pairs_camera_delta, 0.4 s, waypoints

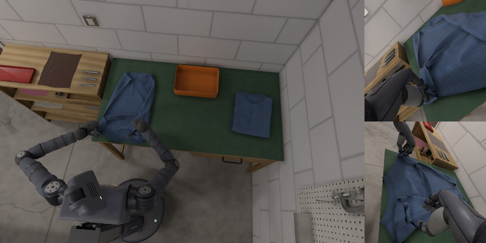R -309 50 1553, 8 39 92, -68 -65 34, 33, tips 15 24 124, 21 72 125, 4 72 125, -12 73 122, -27 75 110. L -614 60 1612, 0 36 93, -20 91 -35, 0, tips 14 -39 125, 22 -52 126, 7 -52 126, -13 -47 121, -27 -49 109. Base. Camera 2361, 0 -36 -93

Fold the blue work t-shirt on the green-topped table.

R: position x=-3 y=+10 z=+14 rotation rx=+4.0 ry=+5.2 rz=+12.0 grip=+3 thumb thumb_x=+0 thumb_y=-3 thumb_z=+0 index index_x=+0 index_y=+0 index_z=+0 middle middle_x=+0 middle_y=+0 middle_z=+0 ring ring_x=+0 ring_y=+0 ring_z=+0 little little_x=+0 little_y=+0 little_z=+0 | L: position x=+0 y=+0 z=+0 thumb thumb_x=+8 thumb_y=-45 thumb_z=-28 index index_x=-3 index_y=+27 index_z=-14 middle middle_x=-2 middle_y=+15 middle_z=-8 ring ring_x=+0 ring_y=+0 ring_z=+0 | base forward=+0 left=+0 turn_left=+0.0
